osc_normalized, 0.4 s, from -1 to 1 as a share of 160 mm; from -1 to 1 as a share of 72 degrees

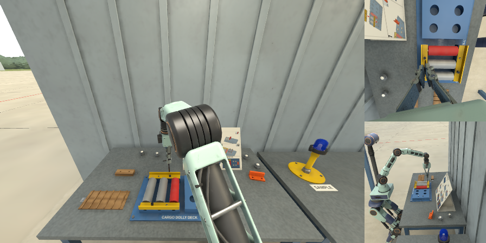R 558 213 180, 0 0 -100, -96 -27 0, 5. Base. Camera 13 135 664, 91 0 -41, 0 -100 0

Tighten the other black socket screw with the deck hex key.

[-0.293, 0.118, 0.037, 0.002, 0.001, 0.572, 1.00, 0.000, 0.000, 0.000]
